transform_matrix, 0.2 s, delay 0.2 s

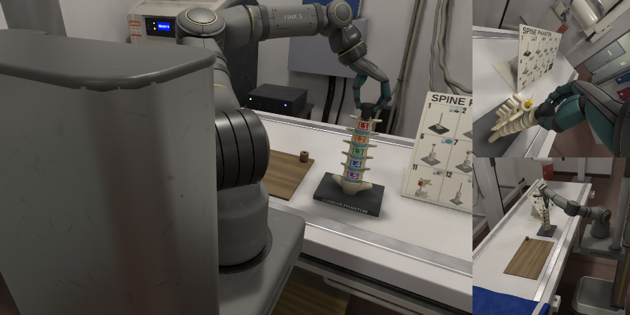R 515 -131 269, 0 0 -100, 11 -99 0, 25, tips 13 22 104, 20 59 105, 5 59 105. Base. Camera -279 -195 515, 78 41 -47, 47 -88 1
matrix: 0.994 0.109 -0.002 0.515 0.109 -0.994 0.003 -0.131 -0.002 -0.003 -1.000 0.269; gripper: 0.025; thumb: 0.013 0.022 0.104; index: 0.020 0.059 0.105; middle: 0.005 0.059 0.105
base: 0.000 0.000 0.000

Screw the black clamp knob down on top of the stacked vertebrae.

matrix: 0.790 -0.613 0.003 0.515 -0.613 -0.790 -0.003 -0.132 0.004 0.000 -1.000 0.269; gripper: 0.010; thumb: 0.015 0.037 0.100; index: 0.019 0.050 0.103; middle: 0.005 0.051 0.102
